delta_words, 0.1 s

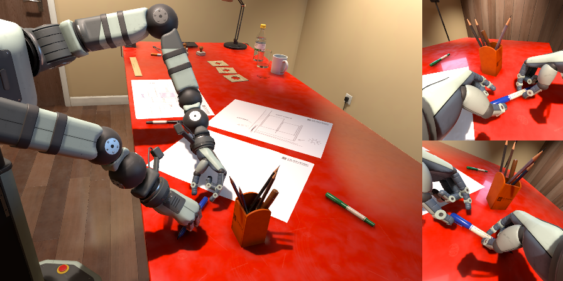R -10 513 527, 17 91 38, 91 1 -41, 2, tips 13 29 105, 13 49 105, 5 37 58, -9 34 51. L 18 492 594, -30 70 -65, -91 0 42, 21, tips 12 -16 104, 12 -63 105, 5 -36 62, -8 -34 55. Camera 525, 4 50 87, 100 -7 0

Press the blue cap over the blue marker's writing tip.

R right 0 close 2t500506498i501494498m500500499r500500500 L right 0 open 1t500500500i500500500m500500500r500500500
